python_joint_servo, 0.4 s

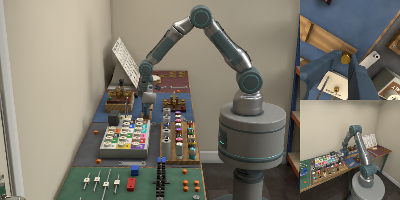R joints 10 33 107 0 40 -16, 552 -90 799, 1 0 -100, -11 99 0, 23. Torso joints 63. Base. Camera 793 2131 1626, -11 -94 -32, -99 12 -1
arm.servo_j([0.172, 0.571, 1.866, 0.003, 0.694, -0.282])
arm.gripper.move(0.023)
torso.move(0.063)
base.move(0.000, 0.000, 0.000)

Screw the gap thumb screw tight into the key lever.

arm.servo_j([0.181, 0.522, 1.873, -0.002, 0.738, -0.322])
arm.gripper.move(0.017)
